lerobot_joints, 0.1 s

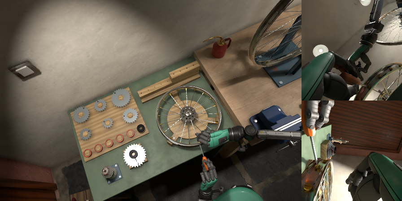R joints 51 47 -72 98 -25 9 25, 554 -23 147, 83 36 -42, -25 92 31, 0, tips 21 44 80, 18 46 124, 6 44 75, -10 40 66, -23 39 60. L joints 15 13 -55 56 25 83 -34, 440 8 55, 92 -31 23, 31 26 -91, 11, tips 14 -32 124, 24 -58 125, 6 -58 125, -10 -43 56, -22 -41 51. Torso joints 331. Base. Camera 387 207 1181, 39 -13 -91, -54 -83 -11
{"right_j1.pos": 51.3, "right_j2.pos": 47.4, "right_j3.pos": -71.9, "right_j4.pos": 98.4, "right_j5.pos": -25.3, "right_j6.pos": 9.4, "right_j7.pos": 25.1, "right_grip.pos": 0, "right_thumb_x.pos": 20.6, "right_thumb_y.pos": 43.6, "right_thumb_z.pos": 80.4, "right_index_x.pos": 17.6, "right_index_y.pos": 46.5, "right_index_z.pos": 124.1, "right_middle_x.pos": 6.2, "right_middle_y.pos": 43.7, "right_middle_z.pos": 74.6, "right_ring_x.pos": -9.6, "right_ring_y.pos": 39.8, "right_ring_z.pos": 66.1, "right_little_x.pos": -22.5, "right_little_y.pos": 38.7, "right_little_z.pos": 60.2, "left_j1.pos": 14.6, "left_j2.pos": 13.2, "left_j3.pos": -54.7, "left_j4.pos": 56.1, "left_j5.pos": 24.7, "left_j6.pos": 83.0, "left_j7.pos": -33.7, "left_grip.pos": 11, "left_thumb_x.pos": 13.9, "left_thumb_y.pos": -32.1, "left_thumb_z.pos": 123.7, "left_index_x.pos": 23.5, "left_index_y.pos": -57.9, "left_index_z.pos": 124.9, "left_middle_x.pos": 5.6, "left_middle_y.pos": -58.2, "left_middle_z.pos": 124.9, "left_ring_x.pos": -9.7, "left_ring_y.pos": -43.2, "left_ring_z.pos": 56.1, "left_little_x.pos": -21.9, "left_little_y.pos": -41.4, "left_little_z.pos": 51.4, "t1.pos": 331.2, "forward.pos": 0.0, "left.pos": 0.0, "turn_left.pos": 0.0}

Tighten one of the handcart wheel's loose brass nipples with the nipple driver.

{"right_j1.pos": 51.3, "right_j2.pos": 47.4, "right_j3.pos": -71.9, "right_j4.pos": 98.4, "right_j5.pos": -25.3, "right_j6.pos": 9.4, "right_j7.pos": 25.1, "right_grip.pos": 0, "right_thumb_x.pos": 20.6, "right_thumb_y.pos": 43.7, "right_thumb_z.pos": 79.9, "right_index_x.pos": 17.3, "right_index_y.pos": 47.2, "right_index_z.pos": 124.6, "right_middle_x.pos": 6.2, "right_middle_y.pos": 43.7, "right_middle_z.pos": 74.5, "right_ring_x.pos": -9.7, "right_ring_y.pos": 40.0, "right_ring_z.pos": 66.7, "right_little_x.pos": -22.5, "right_little_y.pos": 38.7, "right_little_z.pos": 60.1, "left_j1.pos": 14.7, "left_j2.pos": 12.8, "left_j3.pos": -54.7, "left_j4.pos": 55.4, "left_j5.pos": 25.0, "left_j6.pos": 83.6, "left_j7.pos": -32.6, "left_grip.pos": 0, "left_thumb_x.pos": 16.4, "left_thumb_y.pos": -52.1, "left_thumb_z.pos": 116.6, "left_index_x.pos": 21.2, "left_index_y.pos": -46.7, "left_index_z.pos": 120.7, "left_middle_x.pos": 5.7, "left_middle_y.pos": -49.3, "left_middle_z.pos": 120.9, "left_ring_x.pos": -9.8, "left_ring_y.pos": -43.4, "left_ring_z.pos": 56.0, "left_little_x.pos": -21.6, "left_little_y.pos": -41.4, "left_little_z.pos": 51.4, "t1.pos": 331.3, "forward.pos": -0.1, "left.pos": 0.0, "turn_left.pos": 0.0}
